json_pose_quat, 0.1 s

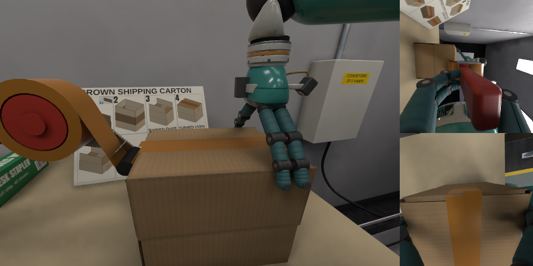R 459 -104 168, 0 -2 -100, -99 -12 0, 126, tips 0 -101 127, 12 100 130, -12 98 131. L 400 326 227, 30 -95 9, -2 9 100, 16, tips 0 17 145, 12 -16 146, -12 -17 146. Base. Head 0 20. Camera 201 0 301, 94 0 -34, 0 -100 0
{"right": {"position": [0.459, -0.104, 0.168], "rotation": [0.007, 0.747, -0.665, 0.006], "gripper": 0.126, "thumb": [0.000, -0.101, 0.127], "index": [0.012, 0.100, 0.130], "middle": [-0.012, 0.098, 0.131]}, "left": {"position": [0.400, 0.326, 0.227], "rotation": [0.731, 0.666, 0.106, 0.108], "gripper": 0.016, "thumb": [0.000, 0.017, 0.145], "index": [0.012, -0.016, 0.146], "middle": [-0.012, -0.017, 0.146]}, "base": [0.000, 0.000, 0.000], "head": [-0.001, 0.350]}

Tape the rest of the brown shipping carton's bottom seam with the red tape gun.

{"right": {"position": [0.458, -0.102, 0.167], "rotation": [0.006, 0.748, -0.664, 0.008], "thumb": [0.000, -0.098, 0.129], "index": [0.012, 0.097, 0.132], "middle": [-0.012, 0.093, 0.135]}, "left": {"position": [0.400, 0.327, 0.229], "rotation": [0.738, 0.658, 0.104, 0.104], "gripper": 0.001, "thumb": [0.000, -0.008, 0.132], "index": [0.012, 0.000, 0.140], "middle": [-0.012, 0.002, 0.139]}}
